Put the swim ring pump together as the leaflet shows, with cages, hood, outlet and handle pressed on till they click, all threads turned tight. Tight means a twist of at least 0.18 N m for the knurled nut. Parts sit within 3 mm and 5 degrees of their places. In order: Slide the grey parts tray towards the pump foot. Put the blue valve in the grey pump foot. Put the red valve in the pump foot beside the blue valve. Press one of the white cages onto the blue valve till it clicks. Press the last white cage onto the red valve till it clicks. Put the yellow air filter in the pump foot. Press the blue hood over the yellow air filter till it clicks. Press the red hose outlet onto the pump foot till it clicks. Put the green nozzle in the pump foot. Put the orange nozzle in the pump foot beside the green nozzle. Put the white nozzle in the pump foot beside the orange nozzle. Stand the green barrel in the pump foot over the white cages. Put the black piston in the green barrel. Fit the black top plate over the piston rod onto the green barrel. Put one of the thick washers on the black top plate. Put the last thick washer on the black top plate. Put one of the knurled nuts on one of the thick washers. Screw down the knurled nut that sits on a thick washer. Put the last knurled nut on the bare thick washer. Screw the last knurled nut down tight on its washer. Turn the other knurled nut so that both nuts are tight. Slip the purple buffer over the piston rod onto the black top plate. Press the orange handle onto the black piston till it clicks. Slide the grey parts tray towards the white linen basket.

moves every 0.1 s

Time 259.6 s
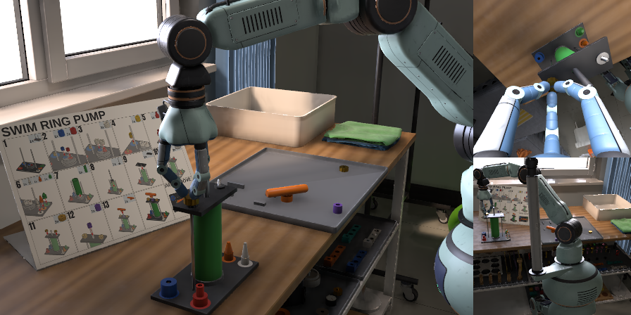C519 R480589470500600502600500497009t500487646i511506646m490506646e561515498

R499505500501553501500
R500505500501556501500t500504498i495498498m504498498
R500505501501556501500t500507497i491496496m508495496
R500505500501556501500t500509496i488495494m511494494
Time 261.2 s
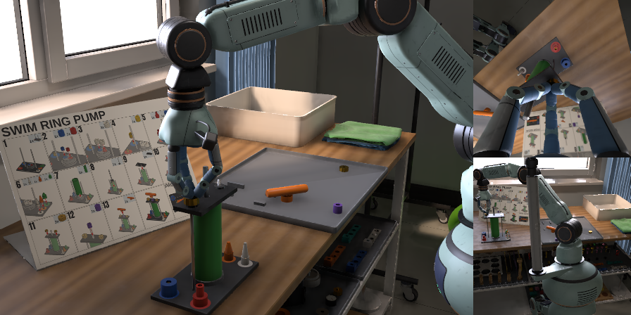C519 R480589470501600503400501507001t500489645i506503644m493502644e561515497

R499503499501556502500t500503499i498500499m502500499
R499503499501556501500t500504499m503500499
R499503499501556501500i497499499
R499502500501556502500
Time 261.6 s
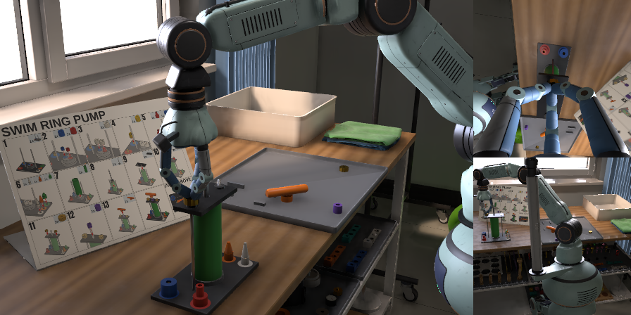C519 R481589470501600503446498584000t500490645i507503644m493503644e560515497

R498503500501555502500t500502499i498499499
R499503501501555502500i499500500m501500500
R499503501501556501500t500499500i501501501m500501501
R499503501501556501500i502501501m499501501
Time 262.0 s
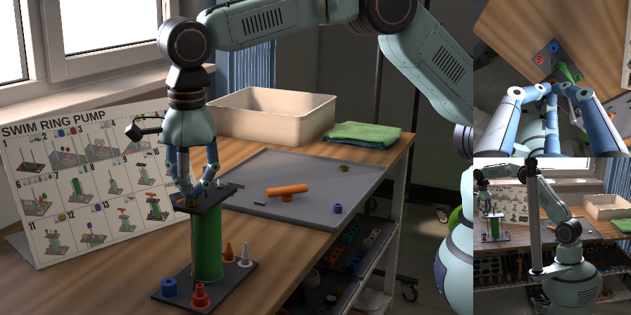C519 R480589469501600502526498597001t500490645i507503644m493503644e561515497

R500503501501555501500i502502501
R500502501501552501500
R500498501501533501500t500501500i500501500m500501500
R500494501501509500500t500502499i498500499m501500499
